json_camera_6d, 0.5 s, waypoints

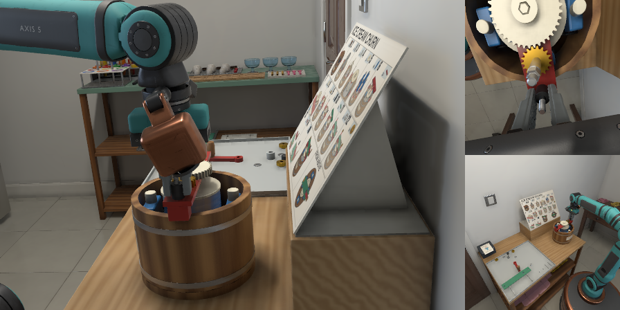R -84 47 763, 7 95 32, 100 -6 -5, 18. Camera 1284, -7 -95 -32
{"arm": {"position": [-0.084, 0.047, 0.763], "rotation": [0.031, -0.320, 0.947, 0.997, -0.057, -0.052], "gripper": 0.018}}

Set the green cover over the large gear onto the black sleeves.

{"arm": {"position": [-0.083, 0.049, 0.764], "rotation": [0.031, -0.321, 0.947, 0.997, -0.058, -0.052], "gripper": 0.058}}
